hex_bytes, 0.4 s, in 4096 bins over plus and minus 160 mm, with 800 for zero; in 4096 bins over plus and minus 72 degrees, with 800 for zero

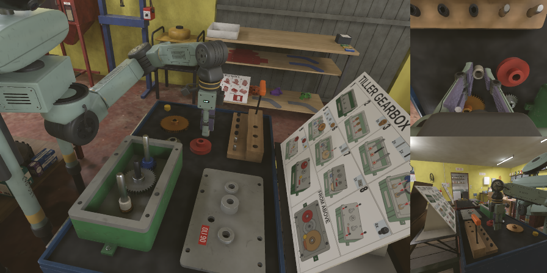R 29 451 682, 0 100 0, -17 0 -98, 21. Base. Camera 480, 3 58 81, 100 -6 0

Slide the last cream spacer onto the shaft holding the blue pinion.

6FC9DC5C4800800800FF4800800800
